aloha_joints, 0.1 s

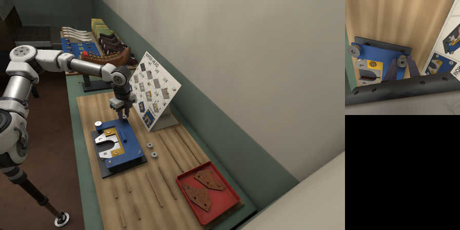R joints -85 110 82 117 69 88 -153, 625 168 93, 0 0 -100, 86 51 0, 27. Torso joints 571. Base. Camera 533 -443 649, 39 65 -65, 91 -40 15
[-1.484, 1.915, 1.437, 2.034, 1.206, 1.536, -2.677, 0.24, 0.571, 0.000, 0.000, 0.000]

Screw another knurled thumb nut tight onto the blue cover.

[-1.484, 1.910, 1.446, 2.039, 1.215, 1.529, -2.678, 0.00, 0.571, 0.000, 0.000, 0.000]
